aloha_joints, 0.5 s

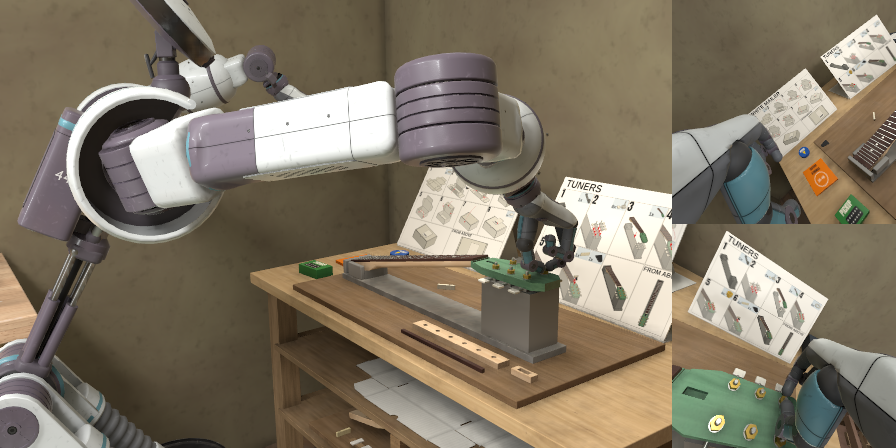R joints 137 54 -118 110 61 -57 70, 771 -241 169, -1 0 -100, 100 -2 -1, 0, tips 22 44 134, 27 71 136, 9 56 79. L joints 115 97 -67 121 85 -73 26, 562 517 351, 0 0 -100, -100 0 0, 42, tips 22 -16 147, 21 -101 148, 9 -55 93. Torso joints 425. Base. Camera -19 -1274 566, 33 92 -23, 94 -35 -4
[2.006, 1.694, -1.171, 2.115, 1.480, -1.268, 0.455, 0.35, 0.022, -0.016, 0.147, 0.021, -0.101, 0.148, 0.009, -0.055, 0.093, 2.383, 0.941, -2.054, 1.925, 1.059, -0.990, 1.214, 0.00, 0.022, 0.044, 0.134, 0.027, 0.071, 0.136, 0.009, 0.056, 0.079, 0.425, 0.000, 0.000, 0.000]

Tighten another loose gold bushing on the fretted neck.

[2.006, 1.695, -1.171, 2.116, 1.481, -1.267, 0.455, 0.35, 0.021, -0.016, 0.147, 0.021, -0.101, 0.148, 0.009, -0.055, 0.092, 2.382, 0.927, -2.053, 1.939, 1.021, -1.059, 1.341, 0.00, 0.023, 0.044, 0.134, 0.027, 0.072, 0.136, 0.009, 0.055, 0.080, 0.425, 0.000, 0.000, 0.000]
